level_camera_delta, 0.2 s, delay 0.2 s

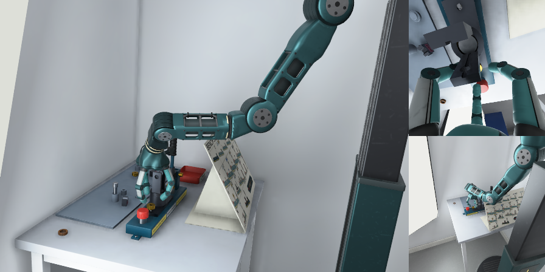R -126 470 1053, 0 100 0, 51 0 -86, 53, tips 0 -35 153, 30 17 153, -30 17 152. Base. Camera 563, 2 25 97, 100 -8 0

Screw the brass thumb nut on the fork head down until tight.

R507498490505452490507t500497500i503502500m497501500 B500500500
